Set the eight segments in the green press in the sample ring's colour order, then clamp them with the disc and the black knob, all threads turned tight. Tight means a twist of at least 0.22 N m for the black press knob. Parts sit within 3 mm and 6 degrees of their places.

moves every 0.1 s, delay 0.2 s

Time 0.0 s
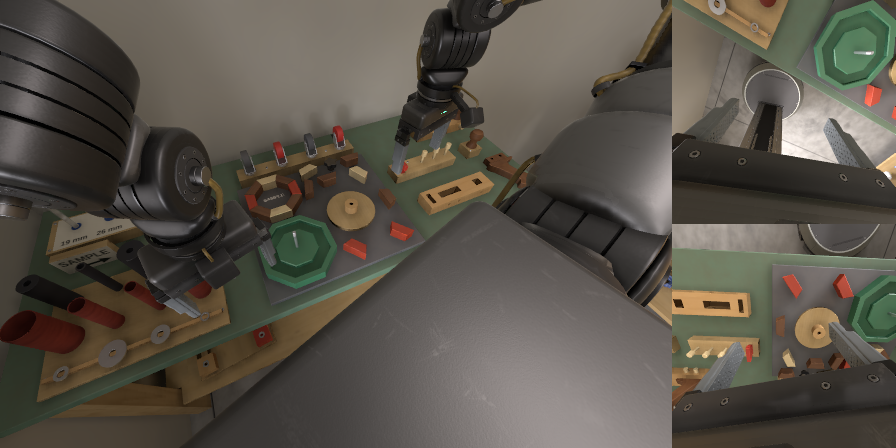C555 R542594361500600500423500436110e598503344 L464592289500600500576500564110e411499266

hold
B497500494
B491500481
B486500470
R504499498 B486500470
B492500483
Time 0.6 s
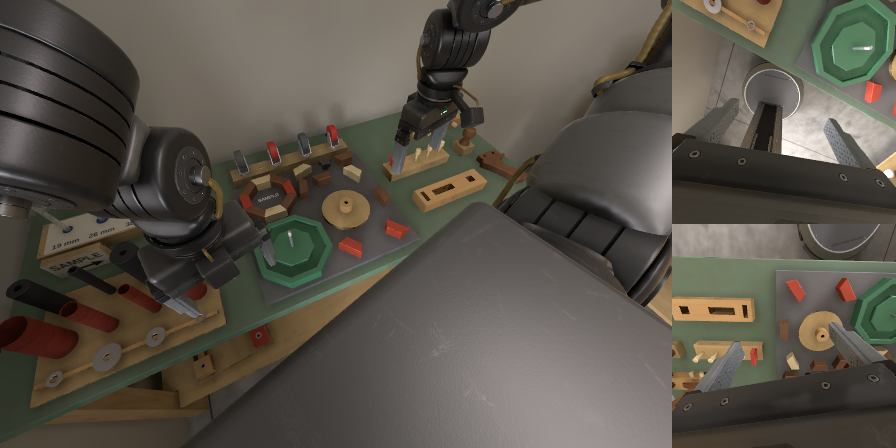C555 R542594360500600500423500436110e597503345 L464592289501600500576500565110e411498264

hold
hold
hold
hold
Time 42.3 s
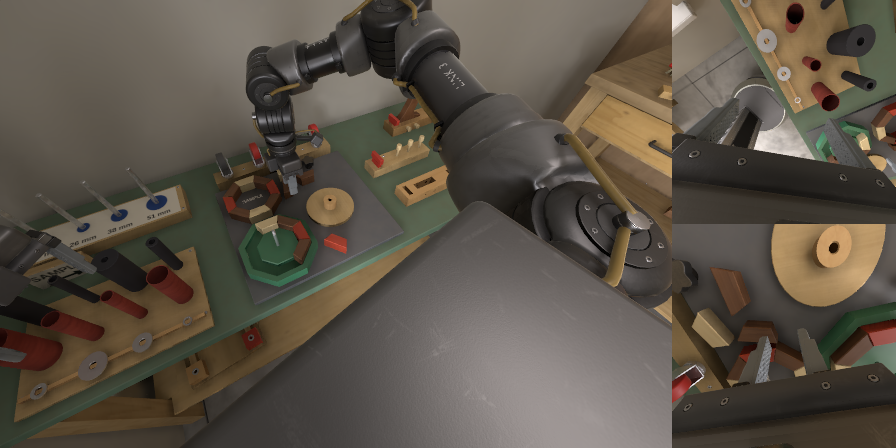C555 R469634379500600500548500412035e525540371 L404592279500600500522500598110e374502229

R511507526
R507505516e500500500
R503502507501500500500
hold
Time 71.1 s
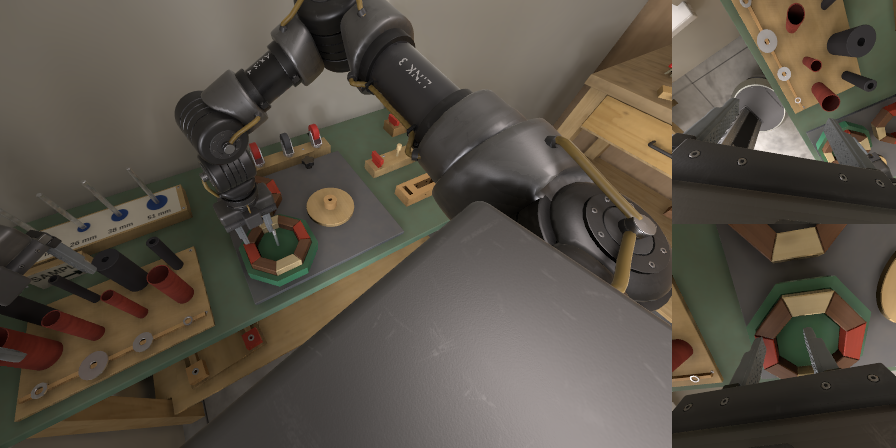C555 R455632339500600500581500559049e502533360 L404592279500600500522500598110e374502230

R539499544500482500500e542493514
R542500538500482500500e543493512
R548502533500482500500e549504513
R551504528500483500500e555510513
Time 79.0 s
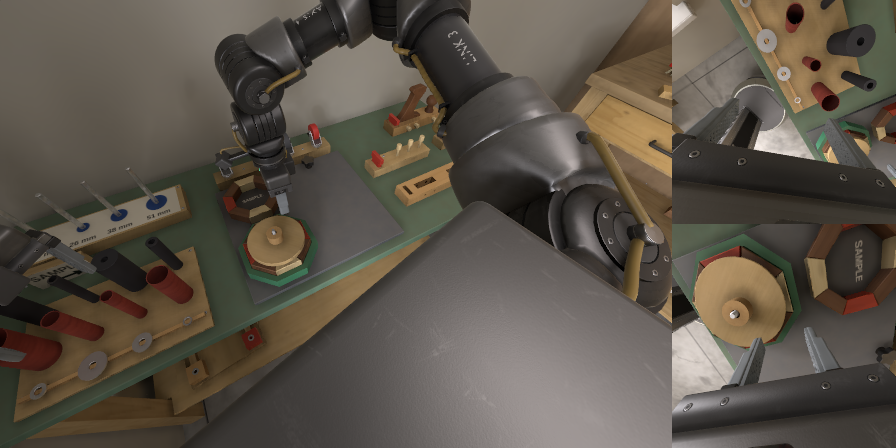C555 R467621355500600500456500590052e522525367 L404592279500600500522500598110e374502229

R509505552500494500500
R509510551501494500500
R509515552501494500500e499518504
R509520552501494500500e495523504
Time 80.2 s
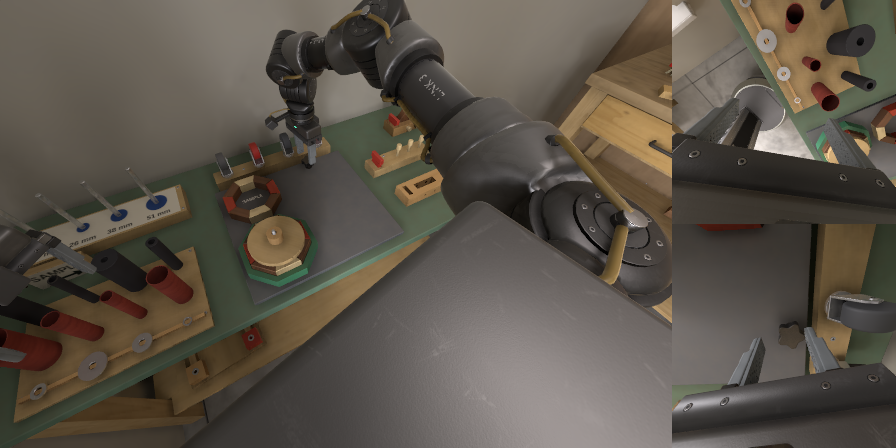C555 R477637411500600500436500577052e517544369 L404592279500600500522500598110e374502229

hold
R500500500
hold
R500503500
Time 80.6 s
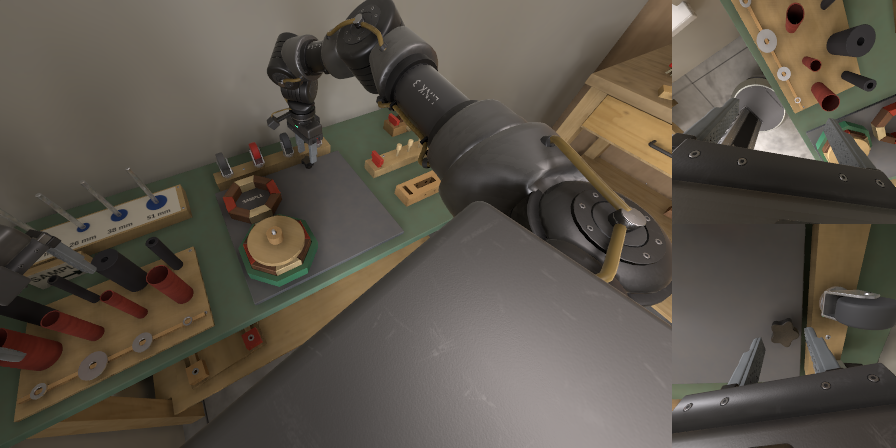C555 R477638413500600500436500577052e516545368 L404592279500600500522500598110e374502229

R500509500500499500500
R500514500500498500500
R500518500
R500515500
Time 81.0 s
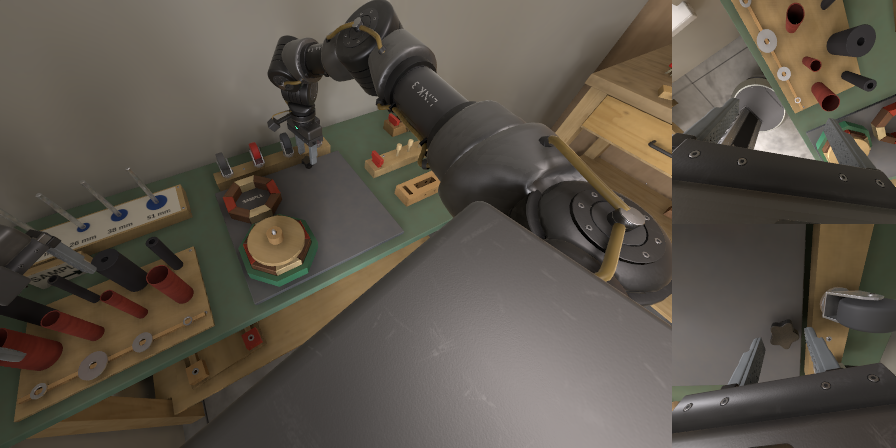C555 R477640413500600500435500576052e516546368 L404592279500600500522500598110e374502229

R500508500
hold
R500501500
R500501500500500500460
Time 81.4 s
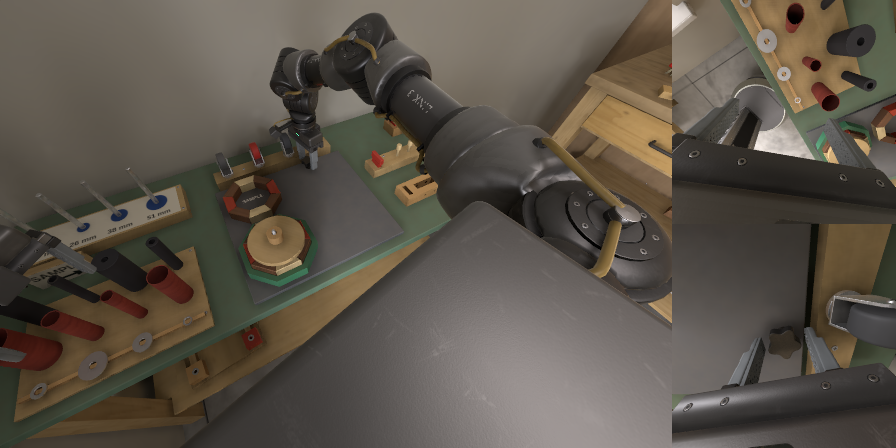C555 R477644413500600500434500575052e515550368 L404592279500600500522500598110e374502230

R500501500500500500460
R500500500500500500460
R500500500500500500460
R500500500500500500490
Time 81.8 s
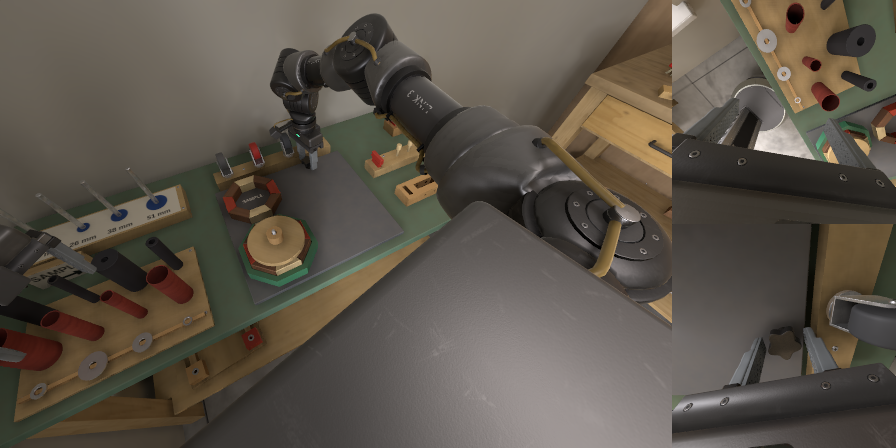C555 R477645413500600500434500576042e515550368 L404592279500600500522500598110e374502229

R500500500500500500490
R500500500500500500490
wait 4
R500495499
R500490497500499500500
R498479492500496500500
R497471484499493500500
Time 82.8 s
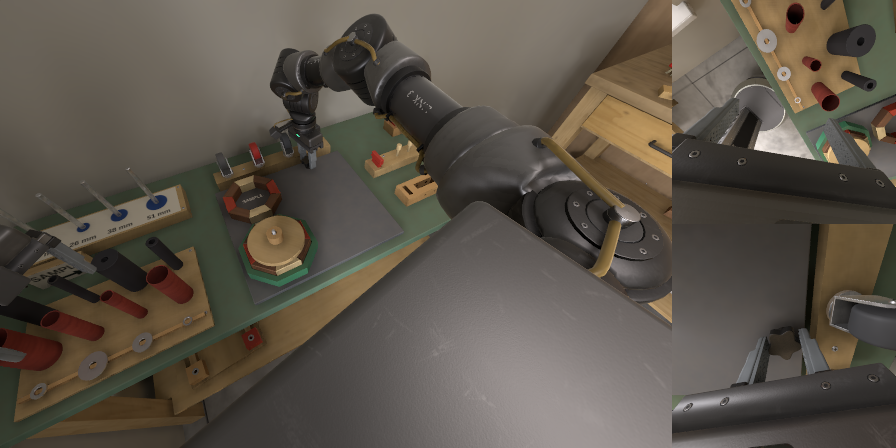C555 R477645413500600500434500575038e515550368 L404592279500600500522500598110e374502229

R496463474500488500500
R495460465500485500500
R493460457500481500500
R492464453499479499500
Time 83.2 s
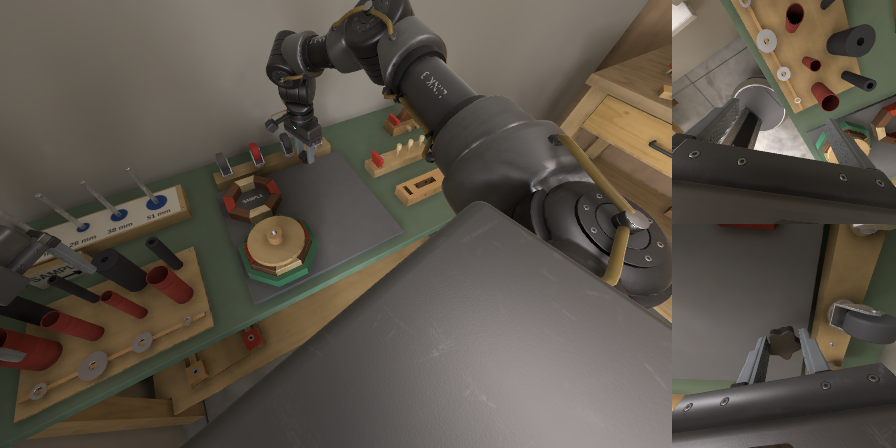C555 R476634407500600500428500569038e520540369 L404592279500600500522500598110e374502229

R491472451499478499500
R491481450499478500500
R492491450499478500500
R492497450499478500500
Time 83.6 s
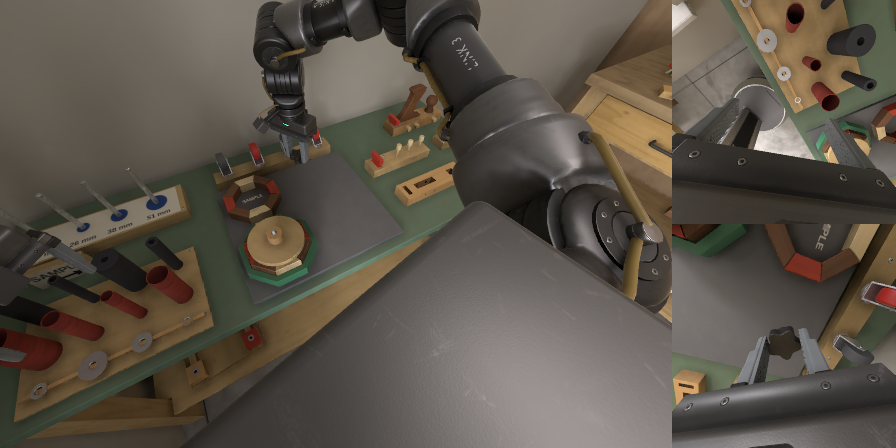C555 R473620390500600501412499547038e526526369 L404592279500600500522500598110e374502229

R492499451499478500500
R491500451499478500500
R491500451500478500500
R491500450500478500500
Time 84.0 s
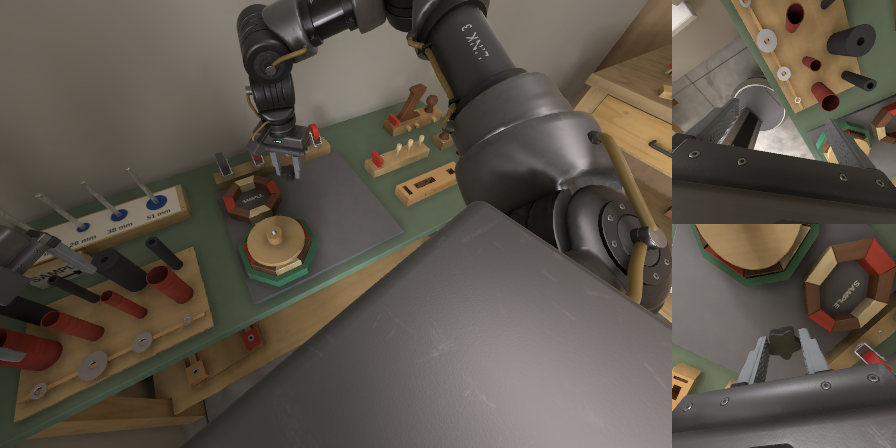C555 R470617370500600501402499518038e526522367 L404592279500600500522500598110e374502229

R492501451500478500500
R492502453499479500500
R493504459499482499500
R494504467499485500500
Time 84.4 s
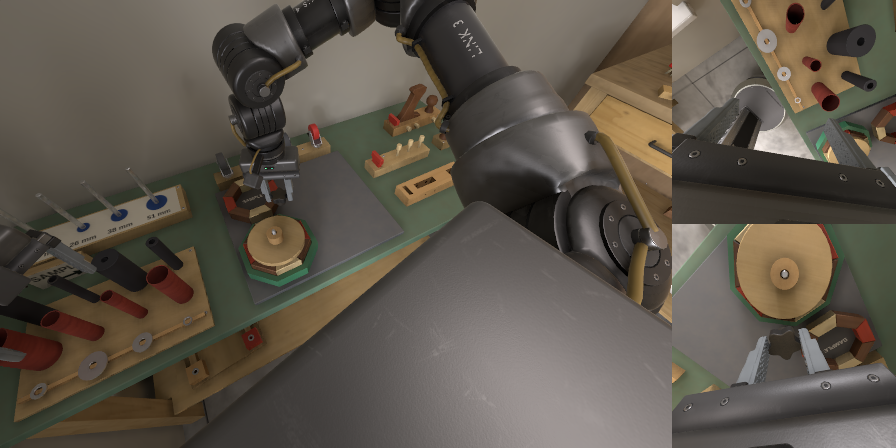C555 R467618350499600501401499487038e520520365 L404592279500600500522500598110e374502229

R496504477500489500500
R498503486500494500500
R500502493500497500500
hold
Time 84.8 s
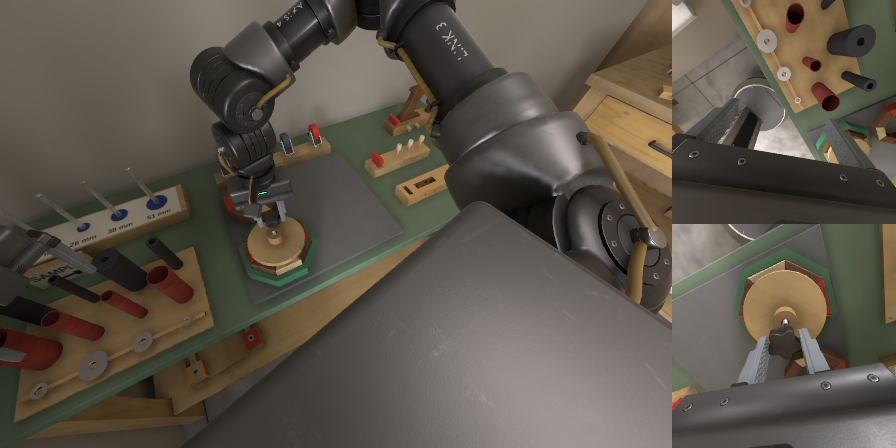C555 R465619337500600500406500466038e512520362 L404592279500600500522500598110e374502230

hold
hold
R499501500
R499503500
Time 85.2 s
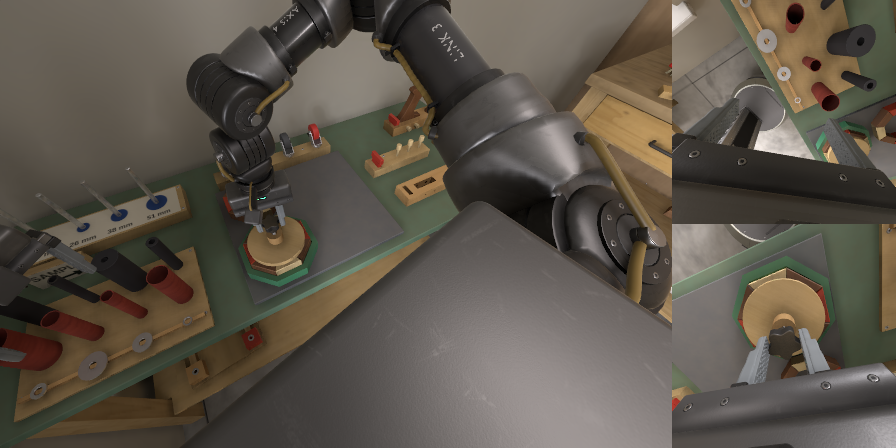C555 R464620335500600500407500463038e511520361 L404592279500600500522500598110e374502229

R500506500
R500507500
R500506500
R500505500500501500500
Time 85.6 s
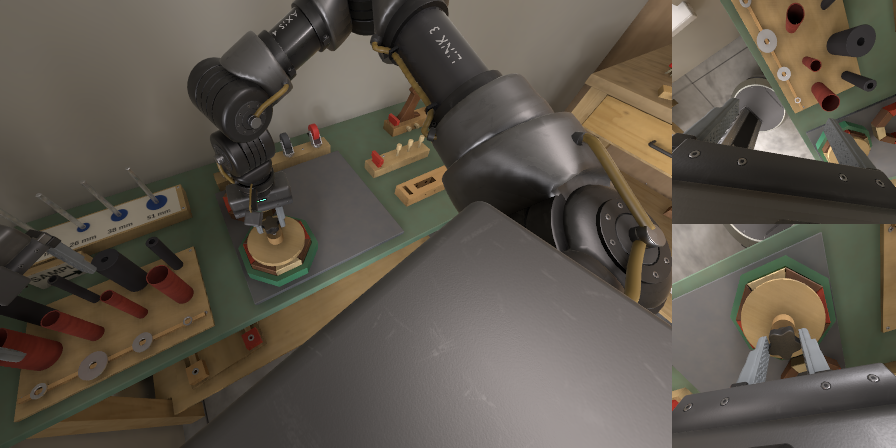C555 R464621335500600500407500463038e511521362 L404592279500600500522500598110e374502229

R500503500500508500500
R500501500500518500500
R500501500500532500500e499503500
R500501499500543500500
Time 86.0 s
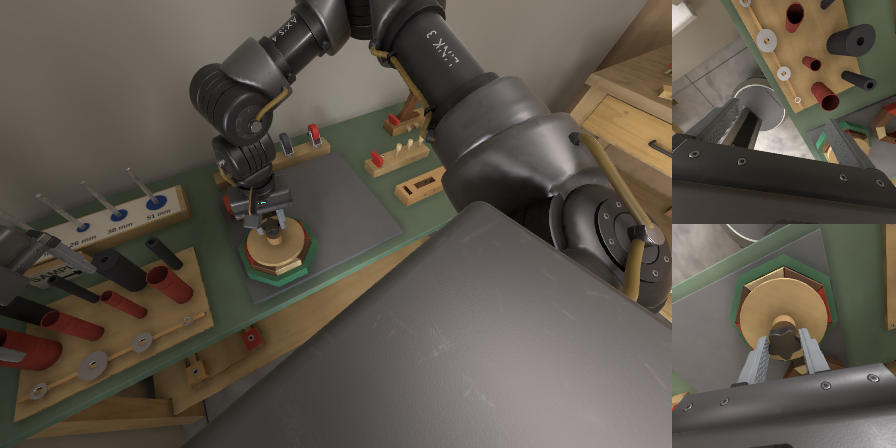C555 R464623335499600500405500470038e510523362 L404592279500600500522500598110e373502229

R500501499500553500500
R500501499500558500500e500506502
R500501499500560500500
R500501499500561500500
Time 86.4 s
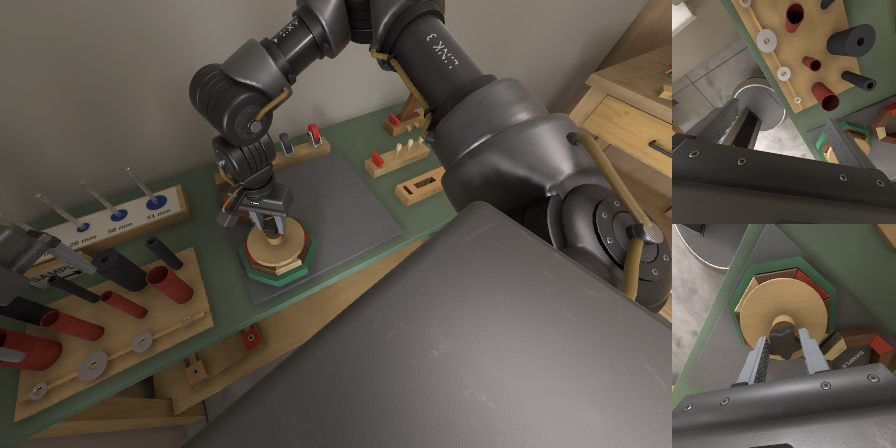C555 R464623335500600500405500530038e510524362 L404592279500600500522500598110e374502229

R500501499500562500500e501505502
R500501499500561500500
R500501499500561500500
R500501499500560500500
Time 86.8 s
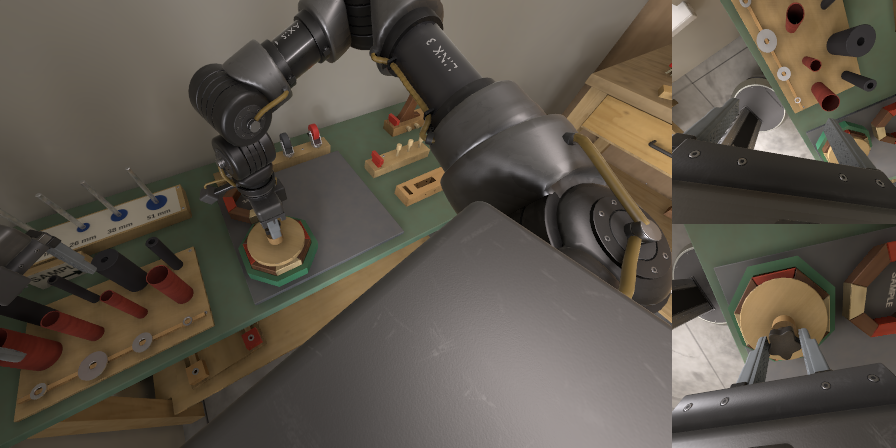C555 R464623335500600501458500591038e511526363 L404592279500600500522500598110e374502229

R499501499500561500500e500506502
R499501499500561500500
R499501499500561500500e499502500
R499501500500561500500e499495498
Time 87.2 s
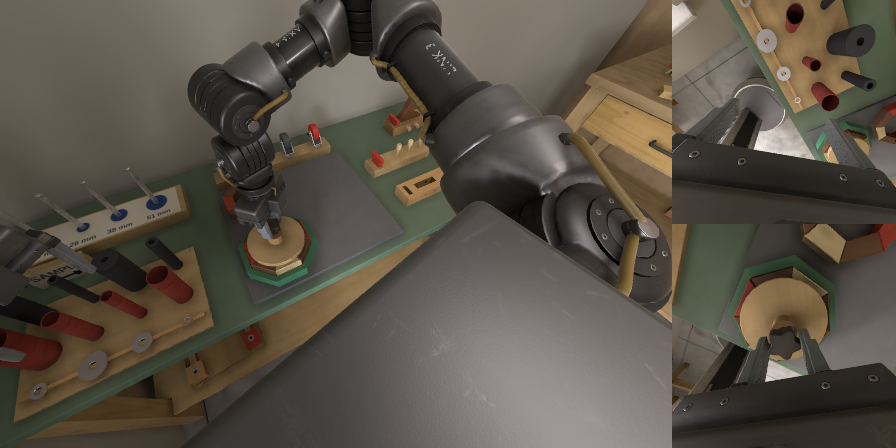C555 R464623335500600500538500593038e511529364 L404592279500600500522500598110e374502229

R499501500500561500500
R500501500501560500500e499502500
R500501500500561500500
R500501500500561500500e500504501
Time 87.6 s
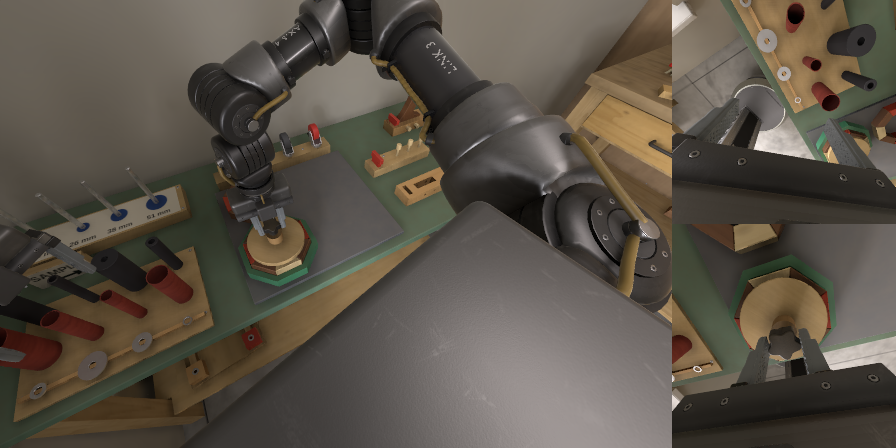C555 R464623335500600500594500534038e511528364 L404592279500600500522500598110e374502230

R499501500500561500500e499498499
R499501500500560500500e498493497
R500501500500560500500
R500501500500561500500
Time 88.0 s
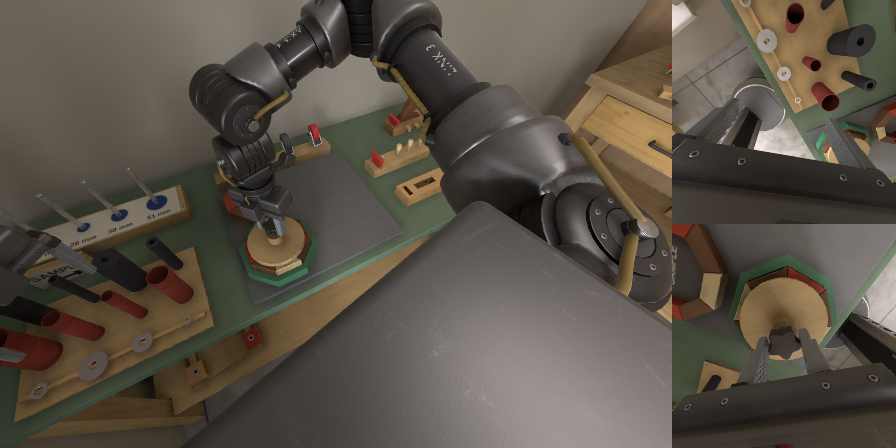C555 R464623335500600500589500454038e511529364 L404592279500600500522500598110e374502230

R500501500500560500500
R500501500500560500500e500505501
R500501500500558500500
R500501500500552500500e498495498
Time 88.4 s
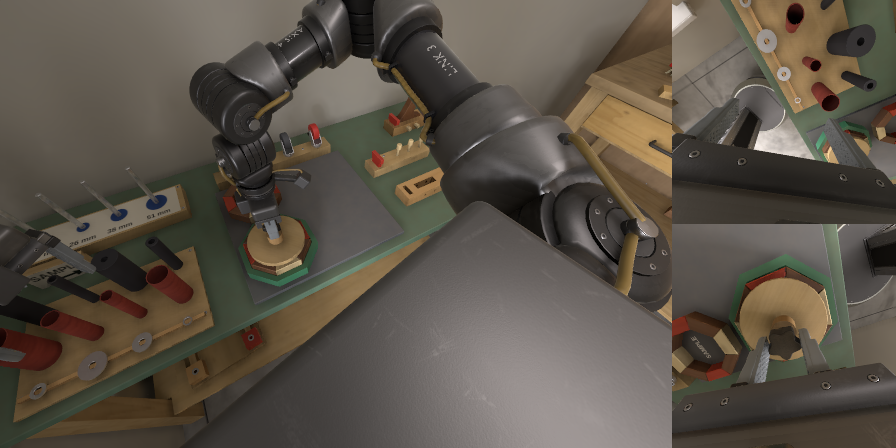C555 R464623335500600500527500404038e512530365 L404592279500600500522500598110e374502229

R500501500500539500500e498491497
R500501500500527500500
R500501500500515500500
hold
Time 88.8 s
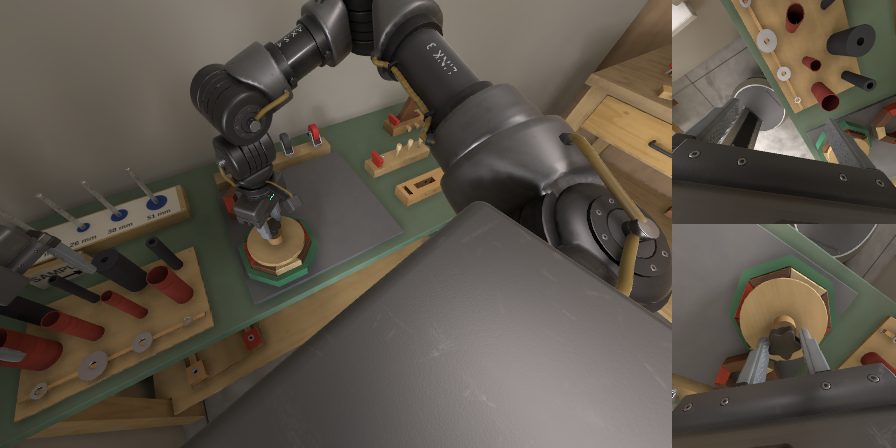C555 R464623335499600500463500407038e512529364 L404592279500600500522500598110e374502230

hold
hold
R500501500500499500513
hold
hold
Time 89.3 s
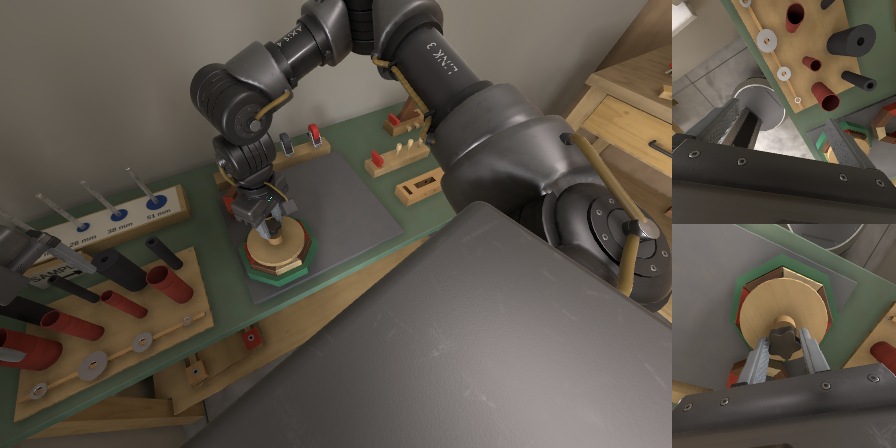C555 R464623335499600500455500411038e512529364 L404592279500600500522500598110e374502229

R500499500500500500500
R500499499500490500500
R500499499500473500500
R500500500500456500500
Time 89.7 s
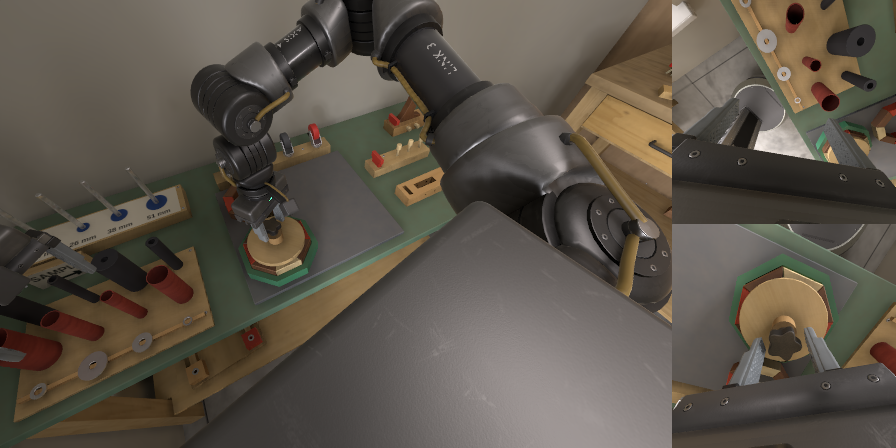C555 R464623335500600500455500410051e512529364 L404592279500600500522500598110e374502229

R500500500500446500500e498493497
R500500500500442500500
R500500500501440500500
R500500500500440500500e497494497
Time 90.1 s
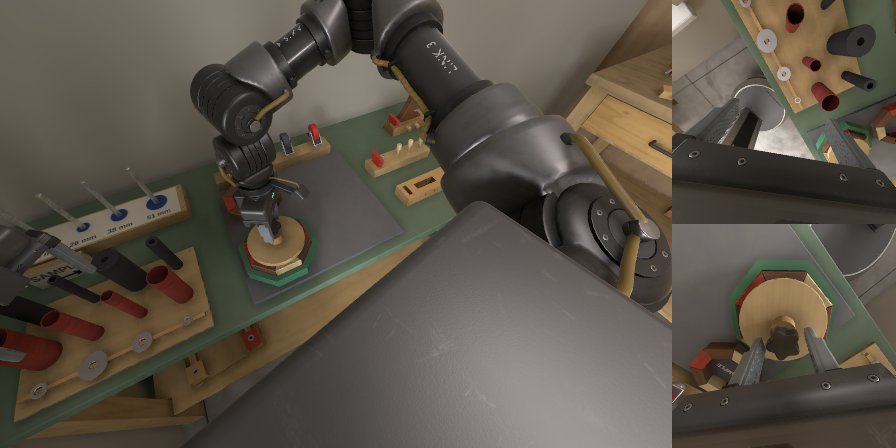C555 R464623335500600499506499400051e511528364 L404592279500600500522500598110e374502229

R500500500500440500500
R500499500500439500500
R500500500500440500500e498493497
R501500500500440500500
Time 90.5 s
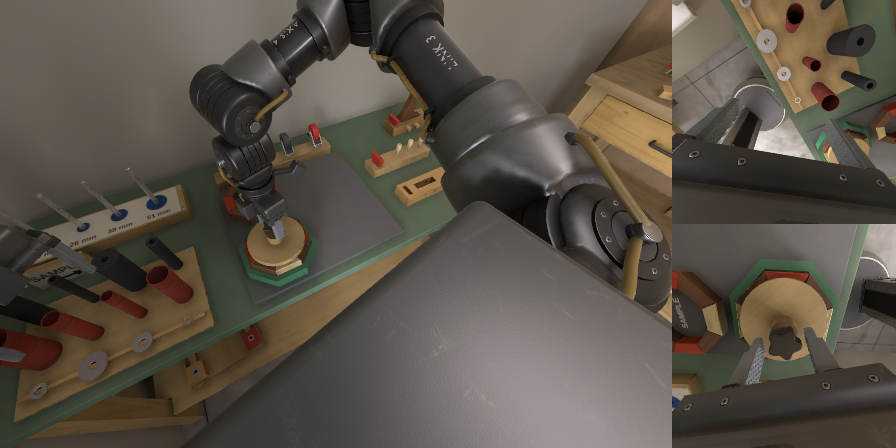C555 R464623335500600500577500437051e510525363 L404592279500600500522500598110e374502229

R500500500500440500500
R500499500500440500500e499491497
R500500500500440500500
R500500500500439501500
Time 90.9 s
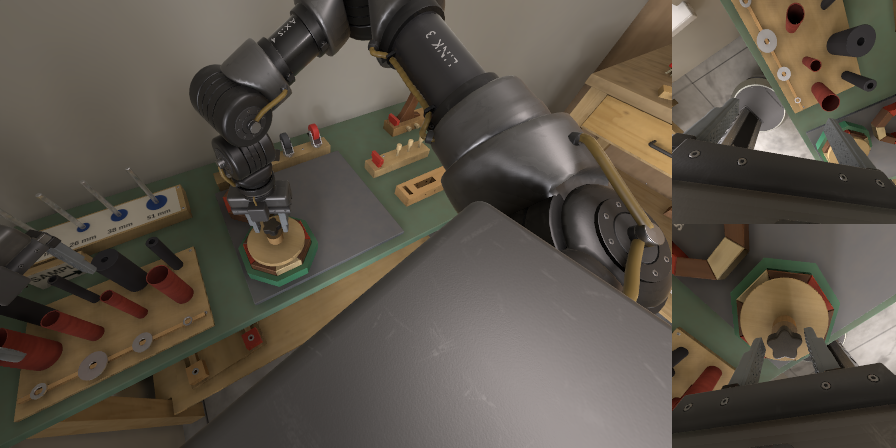C555 R464623335500600500599500514051e510523362 L404592279500600500522500598110e374502229

R500500500500440501500
R500499500500441500500e498492496
R500500500500440500500
R500500500500439500500
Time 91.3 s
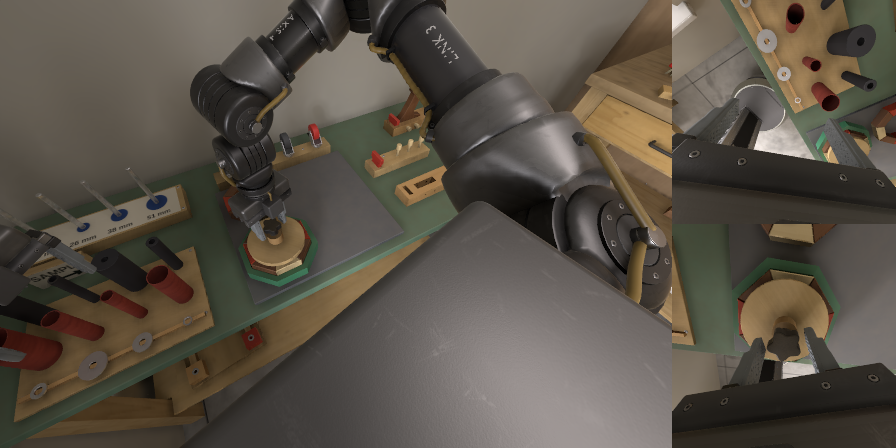C555 R464623335500600500556500583051e509520361 L404592279500600500522500598110e374502229

R500500500500440500500e498491496
R501500500500440500500
R501499500500440500500
R500499499500440500500
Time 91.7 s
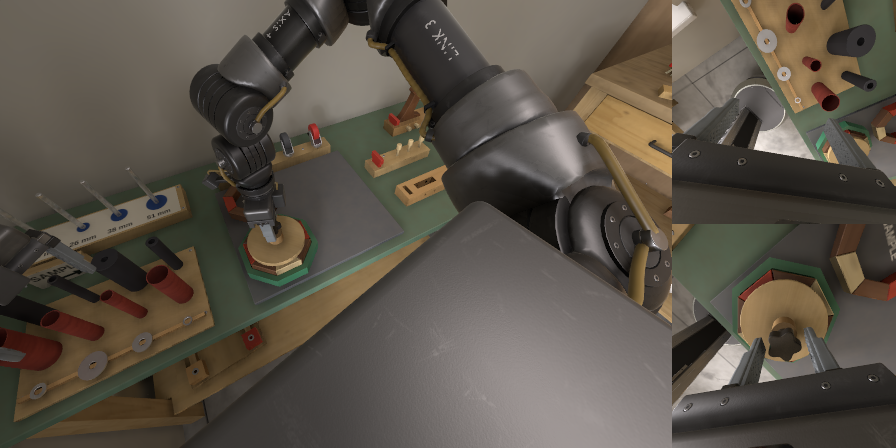C555 R464623335500600500477500597051e508517359 L404592279500600500522500598110e374502229

R500500500500440500500e501503502
R500500500500440500500
R500500500500439500500
R500500500500443500500
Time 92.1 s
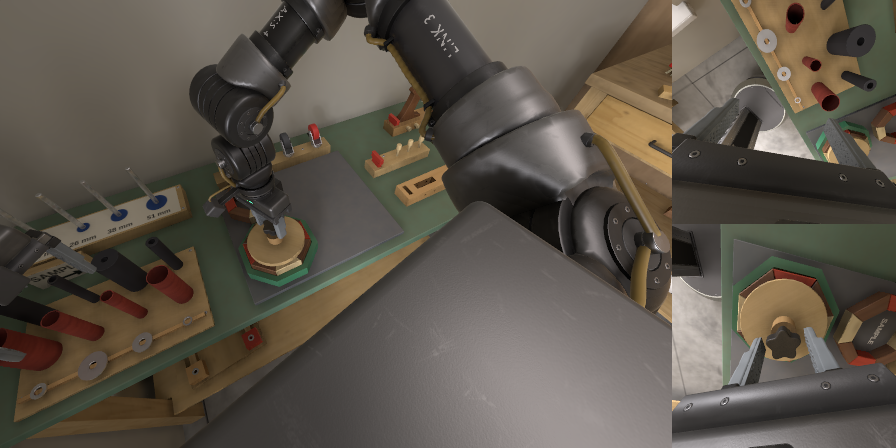C555 R464623335500600500413500549051e507516358 L404592279500600500522500598110e374502229

R500500500500447500500
R500499500500460500500
R500500500500479500500
hold
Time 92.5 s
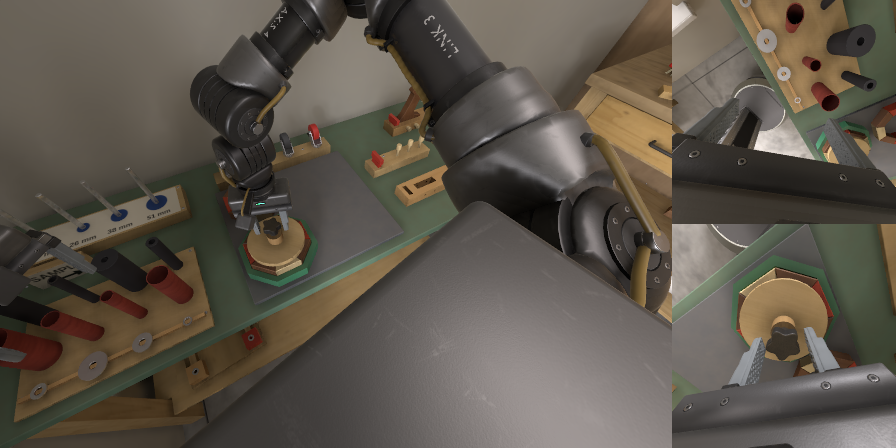C555 R464623335500600500404500472051e507515358 L404592279500600500522500598110e374502229

hold
R500500500500501500460
R500499500500501500460
R500499500500500500460
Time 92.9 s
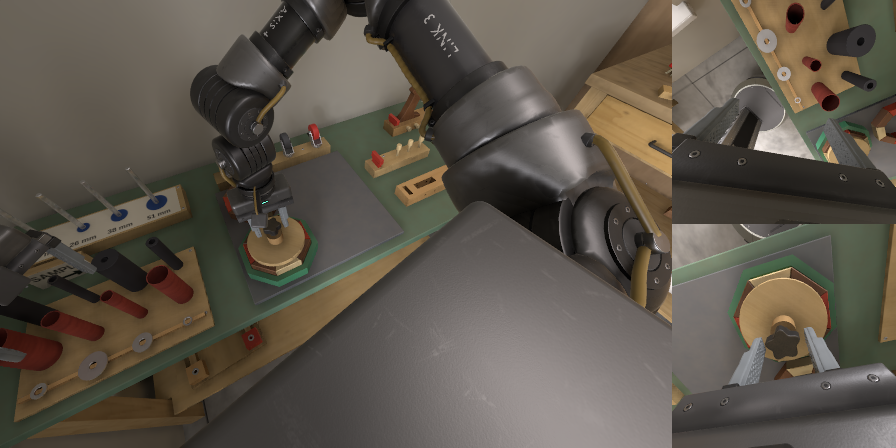C555 R464623335500600500411500455051e507515357 L404592279500600500522500598110e374502229

hold
R500500499500500500461
hold
R500500499500506500500
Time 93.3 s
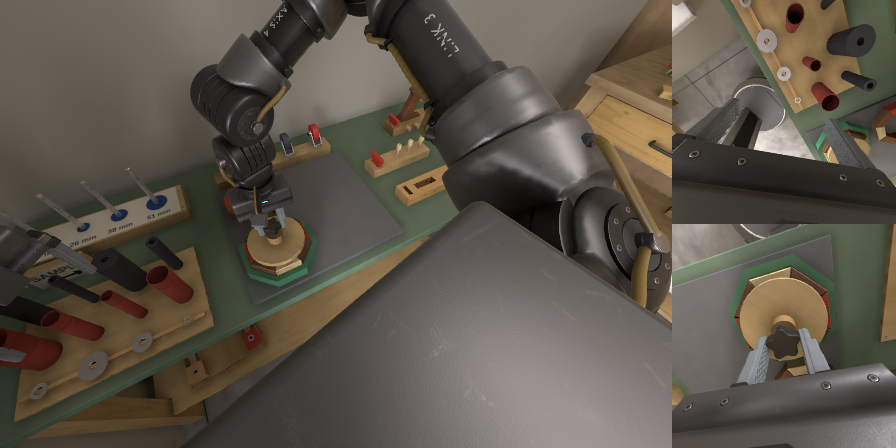C555 R464623335500600500411500455038e507515357 L404592279500600500522500598110e374502229

R500501499500517500500e499500499
R500501499500533500500
R500501499500547500500
R500501499500557500500
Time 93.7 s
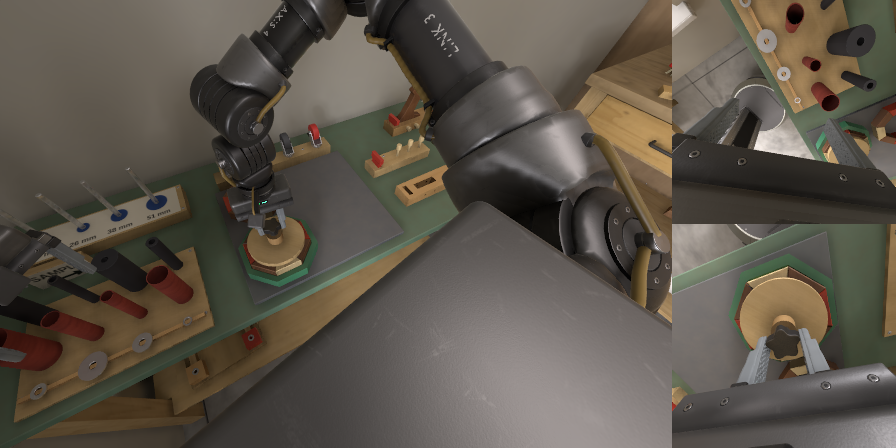C555 R464623335500600500407500464038e507515357 L404592279500600500522500598110e374502229

R499501499500560500500e501506504
R499501499500560500500
R499501499500561500500
R499501499500561500500
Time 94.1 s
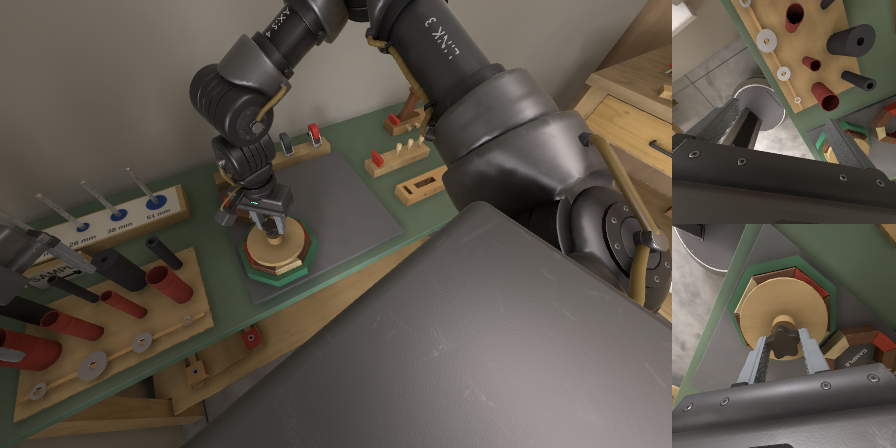C555 R464623335500600500406500533038e508517358 L404592279500600500522500598110e374502229

R499501500500561500500e502506503
R499501500500561500500
R498501500500562500500
R498501500500561500500
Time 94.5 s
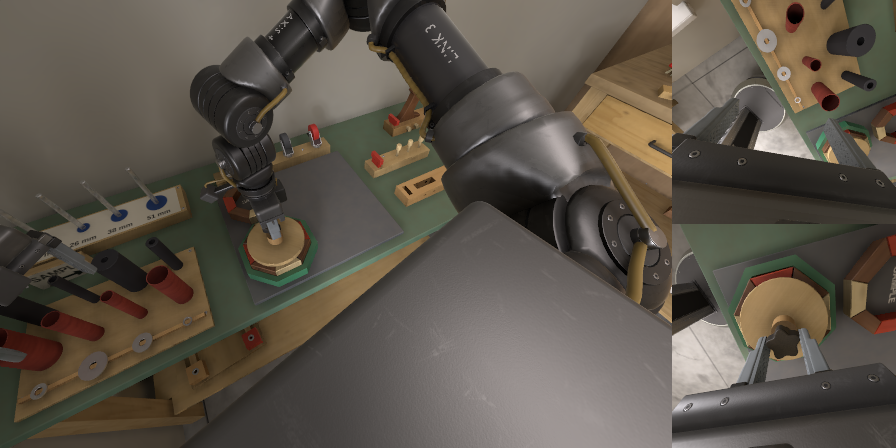C555 R464623335500600500461500592038e509520360 L404592279500600500522500598110e373502229

R498501500500561500500e500505502
R498501500500561500500
R499501501501561500500
R499501501500561500500
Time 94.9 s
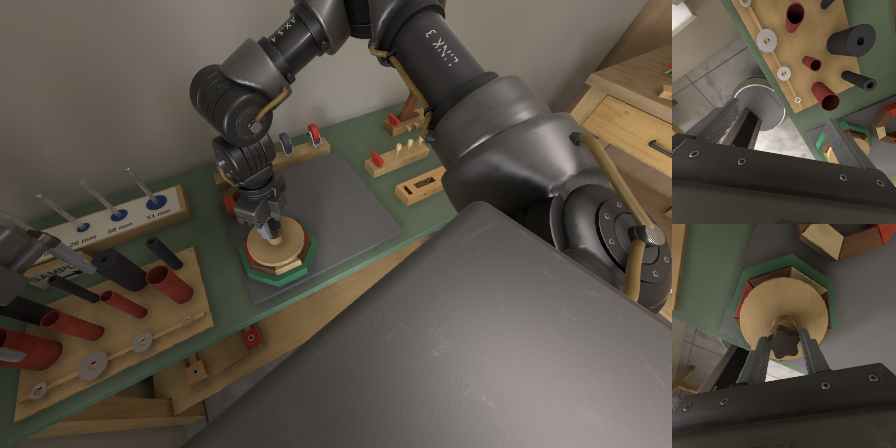C555 R464623335500600500542500591038e509522362 L404592279500600500522500598110e373502229

R499501501500560500500e501506502
R499501501501561500500
R499501501501561500500
R499501501500561500500
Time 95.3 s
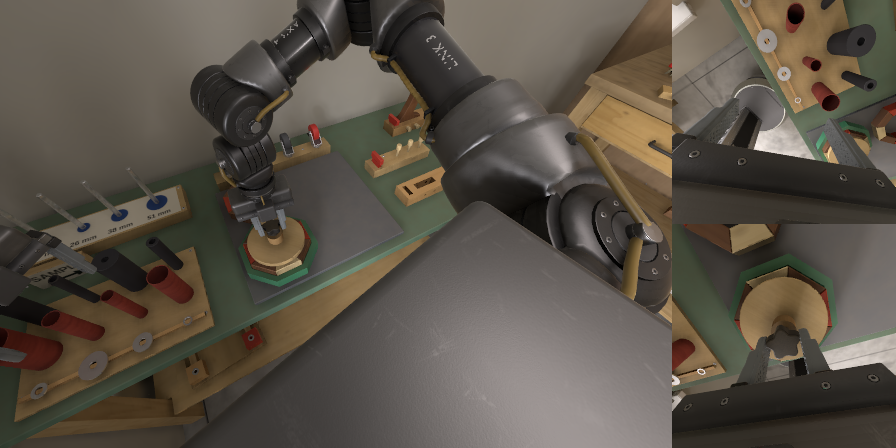C555 R464623335500600500595500530038e511525363 L404592279500600500522500598110e374502230

R499501501500561500500e501505502
R500501501500562500500
R500501501500561500500
R500501501500560500500
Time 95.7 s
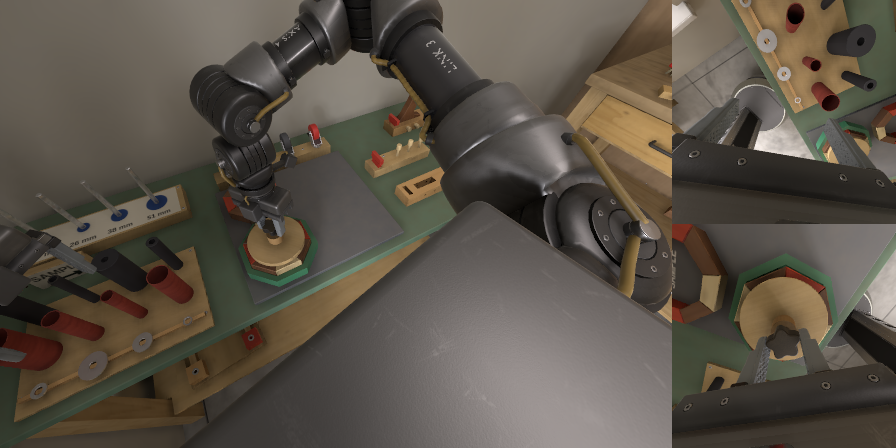C555 R464623335500600500587500450038e511528364 L404592279500600500522500598110e374502229

R500501501500560500500e500505501
R500501501500554500500
R500501500500543500500
R500501500500529500500
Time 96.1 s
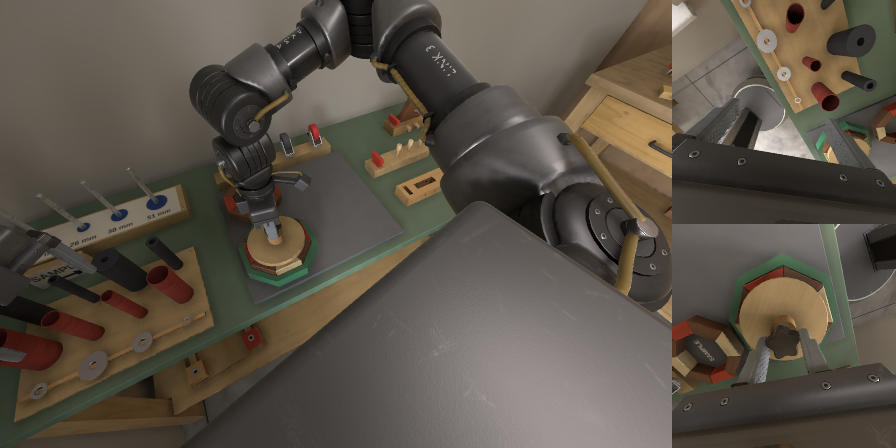C555 R464623335500600500521500402038e512530364 L404592279500600500522500598110e374502229

hold
R500501500500504500500
hold
hold
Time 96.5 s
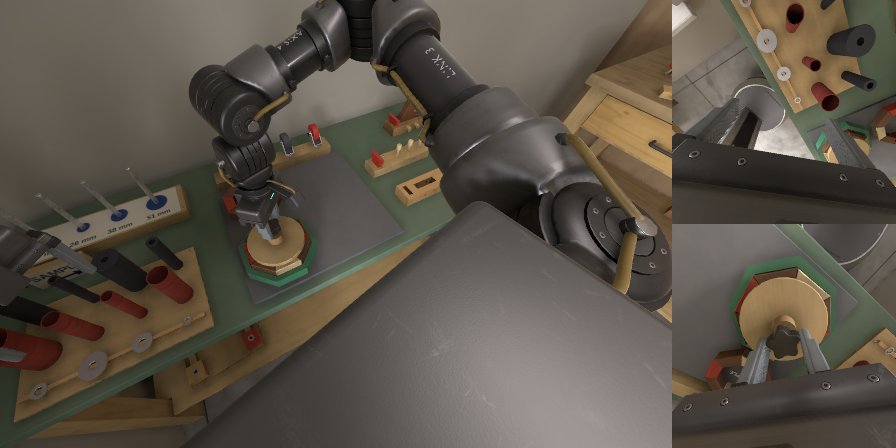C555 R464623335500600500478500402038e512531365 L404592279500600500522500598110e374502229

R501501500500499500513
hold
hold
R500500500500500500500
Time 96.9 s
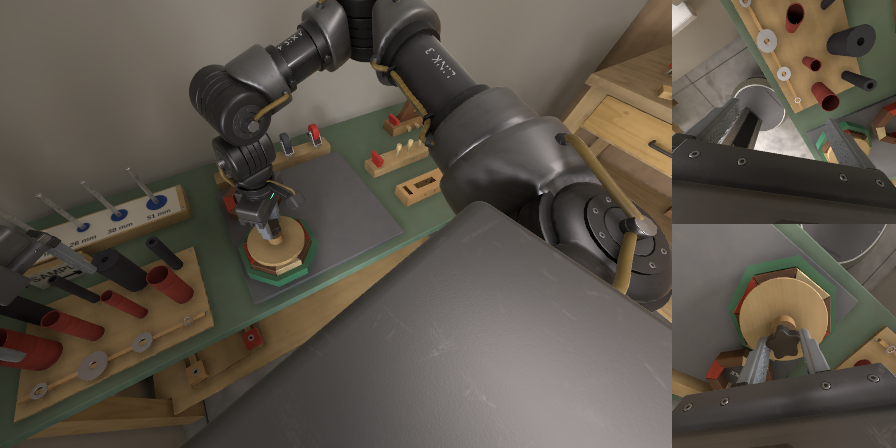C555 R464623335500600500478500403042e512531365 L404592279500600500522500598110e374502229

R500499500500499500500
R500499500500493500500
R500500500500484500500
R500500500500472500500
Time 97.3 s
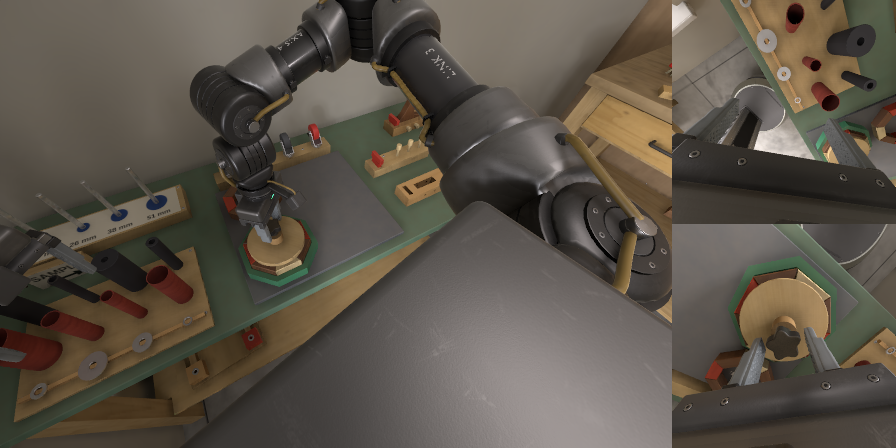C555 R464623335500600500479500402051e512531365 L404592279500600500522500598110e374502229

R500500500500461500500e499493498
R500500500500451500500
R500499499500444500500
R500500500500441500500
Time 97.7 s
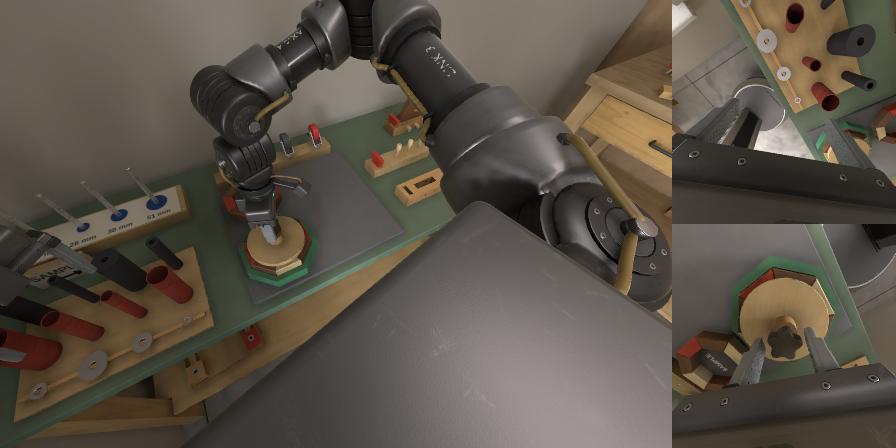C555 R464623335500600500521500402051e512530364 L404592279500600500522500598110e374502229

R500500500500440500500e498492497
R500500500500440500500
R500499500500440500500
R500500500500439500500
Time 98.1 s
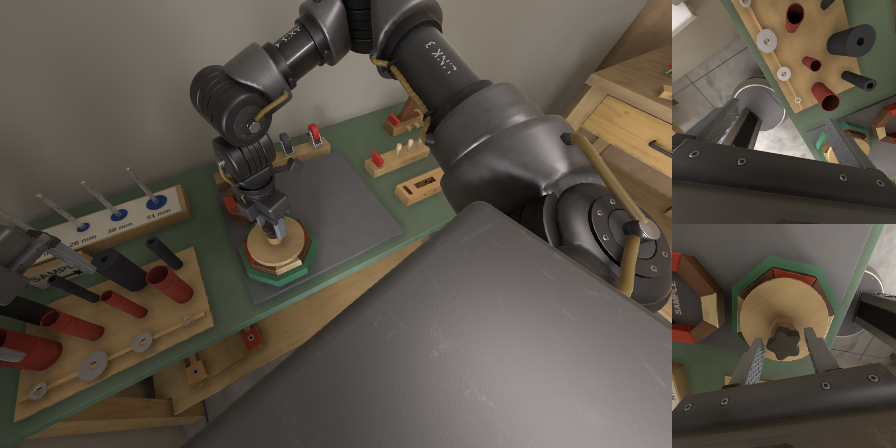C555 R464623335500600500585500448051e511528364 L404592279500600500522500598110e374502229

R500500500500440500500e498493497
R500500500500441500500
R500499500500440500500
R501500500500440500500e498493497
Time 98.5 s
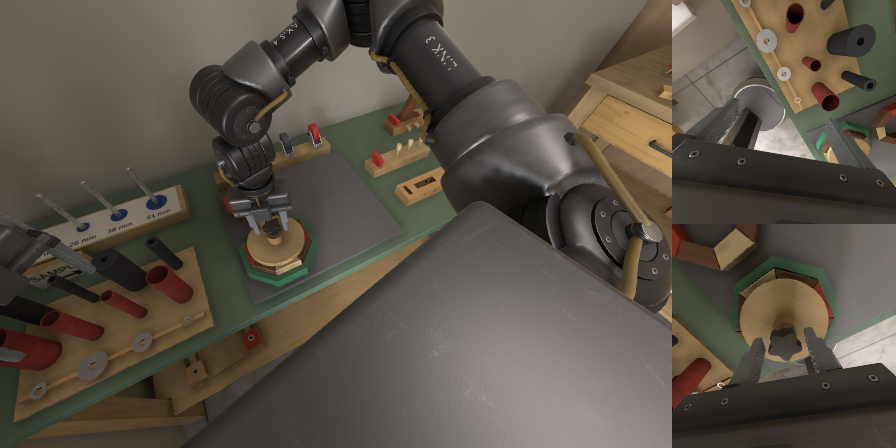C555 R464623335500600500596500528051e510525363 L404592279500600500522500598110e374502229

R500500500500440500500
R500500500500440500500
R500500500500440500500
R500500499500440500500e499491497
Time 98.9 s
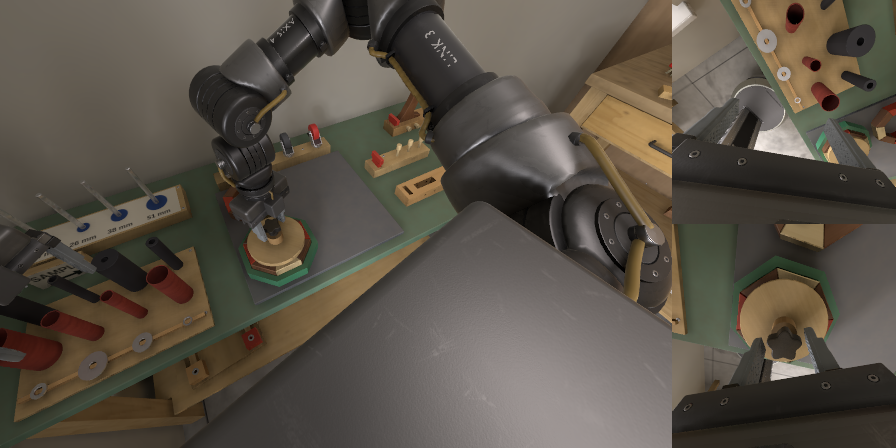C555 R464623335500600500544500590051e509523361 L404592279500600500522500598110e374502229

R500499499500439500500
R501499500500440500500
R501500500499440500500
R500500500499440500500e498493496
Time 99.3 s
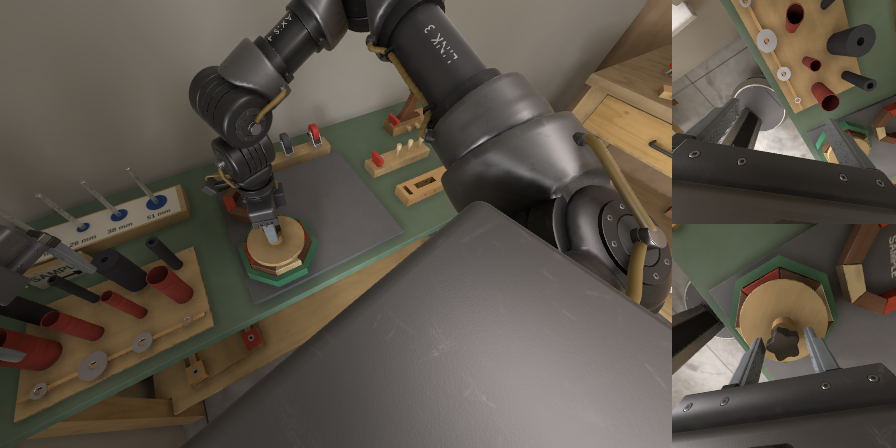C555 R464623335500600501463499593051e509520360 L404592279500600500522500598110e374502229

R500500500500441500500
R500499500500446500500
R500500499500453500500
R500500500500464500500
